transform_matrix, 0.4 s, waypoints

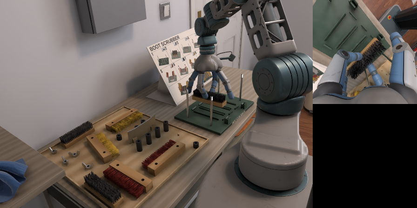R 404 -346 113, -12 13 -98, 6 99 13, 26, tips 0 -23 157, 97 0 155, 0 23 157, -97 0 155. Base. Camera -45 499 584, 58 -67 -47, -78 -62 -8
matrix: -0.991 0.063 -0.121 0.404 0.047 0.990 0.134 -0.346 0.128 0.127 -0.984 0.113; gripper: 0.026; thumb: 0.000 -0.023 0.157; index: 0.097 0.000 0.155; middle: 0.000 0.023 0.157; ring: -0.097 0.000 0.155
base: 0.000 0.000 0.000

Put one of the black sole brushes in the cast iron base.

matrix: -0.991 0.065 -0.115 0.404 0.050 0.990 0.129 -0.346 0.122 0.122 -0.985 0.069; gripper: 0.012; thumb: 0.000 -0.009 0.151; index: 0.097 0.000 0.156; middle: 0.000 0.002 0.147; ring: -0.097 0.000 0.156
